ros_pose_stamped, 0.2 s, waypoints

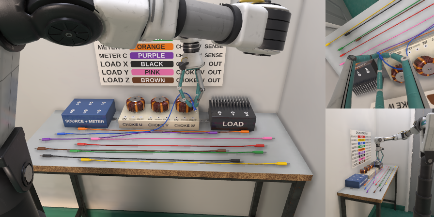R 445 -515 147, -13 -5 -99, 92 36 -14, 6, tips 0 -10 199, 10 6 201, -6 4 198. Base. Camera -383 -293 616, 86 -10 -50, -14 -99 -3
pose: {position: {x: 0.4450, y: -0.5149, z: 0.1467}, orientation: {x: -0.561, y: -0.825, z: 0.058, w: 0.042}}
gripper: {position: 0.0065}
thumb: {thumb_x: 0.0000, thumb_y: -0.0098, thumb_z: 0.1989}
index: {index_x: 0.0099, index_y: 0.0065, index_z: 0.2009}
middle: {middle_x: -0.0062, middle_y: 0.0038, middle_z: 0.1984}
base: {forward: 0.0000, left: 0.0000, turn_left: 0.000}

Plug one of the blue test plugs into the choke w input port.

pose: {position: {x: 0.4625, y: -0.4906, z: 0.1559}, orientation: {x: -0.618, y: -0.786, z: -0.004, w: 0.008}}
gripper: {position: 0.0000}
thumb: {thumb_x: 0.0000, thumb_y: -0.0055, thumb_z: 0.1977}
index: {index_x: -0.0069, index_y: -0.0015, index_z: 0.1940}
middle: {middle_x: 0.0089, middle_y: 0.0001, middle_z: 0.1925}
base: {forward: 0.0000, left: 0.0002, turn_left: 0.000}
